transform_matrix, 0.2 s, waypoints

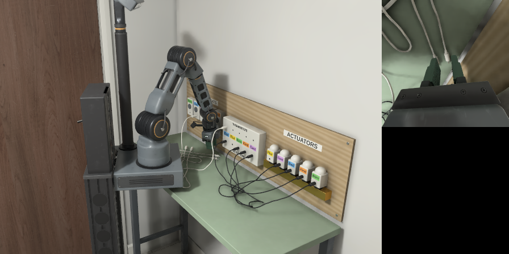R 352 254 71, 13 21 -97, 49 84 25, 27. Base. Camera 69 -1516 837, 9 93 -35, 99 -10 0
matrix: -0.863 0.490 0.125 0.352 0.505 0.837 0.211 0.254 -0.002 0.245 -0.969 0.071; gripper: 0.027
base: 0.000 0.000 0.000

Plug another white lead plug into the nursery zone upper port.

matrix: -0.869 0.479 0.123 0.355 0.494 0.843 0.213 0.256 -0.002 0.245 -0.969 0.056; gripper: 0.022
